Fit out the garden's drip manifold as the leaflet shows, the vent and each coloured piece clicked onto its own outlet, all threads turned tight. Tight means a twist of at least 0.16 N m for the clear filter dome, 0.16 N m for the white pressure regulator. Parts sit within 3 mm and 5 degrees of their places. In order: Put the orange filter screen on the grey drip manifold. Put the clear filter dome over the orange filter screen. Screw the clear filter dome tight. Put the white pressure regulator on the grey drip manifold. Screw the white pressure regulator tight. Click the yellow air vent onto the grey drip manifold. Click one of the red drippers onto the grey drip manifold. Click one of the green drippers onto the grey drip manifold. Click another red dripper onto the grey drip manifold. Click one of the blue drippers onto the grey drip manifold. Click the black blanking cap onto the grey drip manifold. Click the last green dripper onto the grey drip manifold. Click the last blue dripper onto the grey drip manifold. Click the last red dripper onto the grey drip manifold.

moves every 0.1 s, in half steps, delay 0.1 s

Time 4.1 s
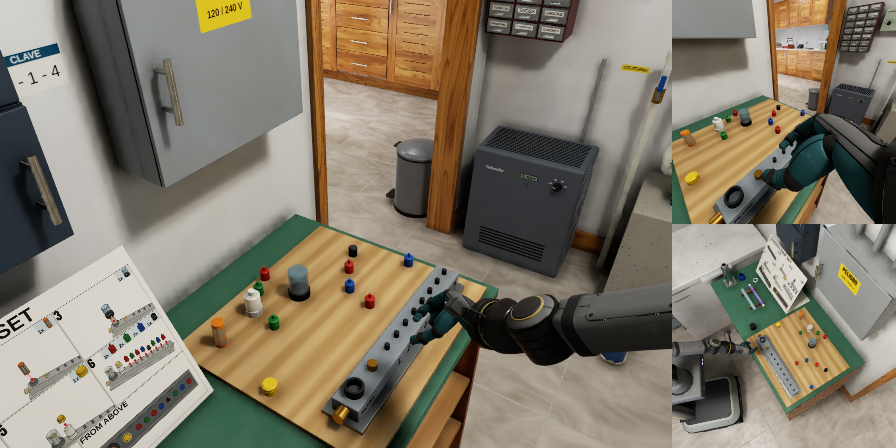C535 R530642387431571513521503598021t513516604i513562605m505537562e608567312

hold
R501500503
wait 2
B503498503
B509492509
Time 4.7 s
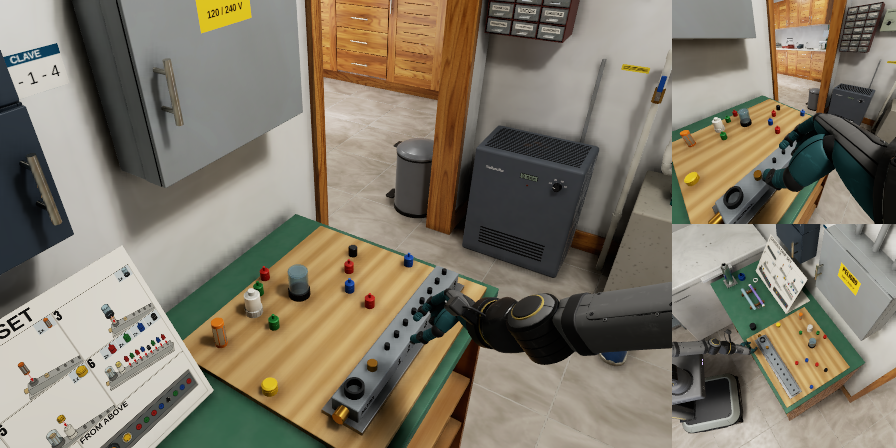C535 R530642387431571513521503598021t513516604i513562605m505537562e608567312

B519484518
B529476527
B537470534
B544465540
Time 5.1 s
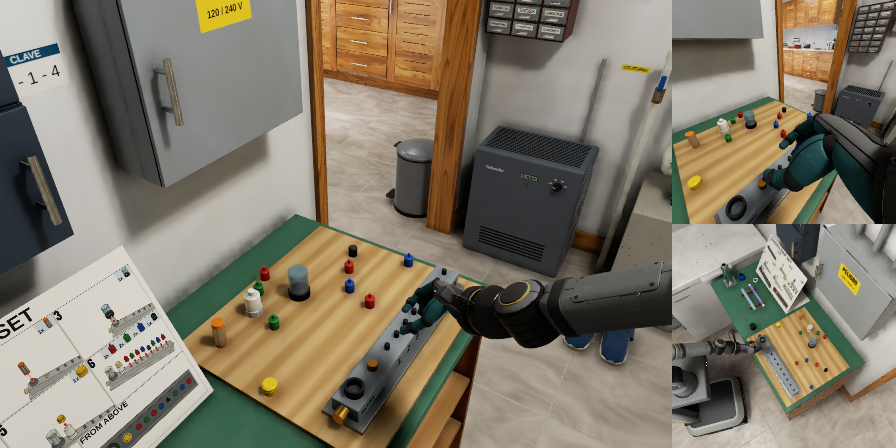C535 R525642393430571508515503599021t513516604i513562605m505537562e608567321

B549462545
B551460548
B552460549
B551460548
